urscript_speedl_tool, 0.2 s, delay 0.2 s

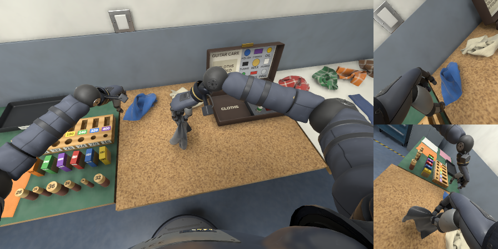R -20 514 381, 0 100 0, -100 0 9, 0, tips 15 40 123, 17 55 124, 7 45 63, -10 43 56, -22 41 51. L -284 548 496, 1 99 13, -8 13 -99, 32, tips 15 -14 124, 15 -79 125, 6 -44 74, -10 -40 66, -21 -39 60. Base. Head -8 55. Camera 691, 0 82 57, 100 0 0

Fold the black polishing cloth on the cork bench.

speedl(in_tool([-0.045, -0.065, -0.013, 0.00, 0.00, 0.53]), a=5) # right
rq_move(255) # right
set_thumb([0.000, 0.000, 0.000]) # right
set_index([0.000, 0.000, 0.000]) # right
set_middle([0.000, 0.000, 0.000]) # right
set_ring([0.000, 0.000, 0.000]) # right
set_little([0.000, 0.000, 0.000]) # right
speedl(in_tool([0.000, 0.000, 0.000, 0.00, 0.00, 0.00]), a=5) # left
rq_move(170) # left
set_thumb([0.000, 0.000, 0.000]) # left
set_index([0.000, 0.000, 0.000]) # left
set_middle([0.000, 0.000, 0.000]) # left
set_ring([0.000, 0.000, 0.000]) # left
set_little([0.000, 0.000, 0.000]) # left
set_base([0.000, 0.000, 0.00])
set_head([0.00, 0.00])
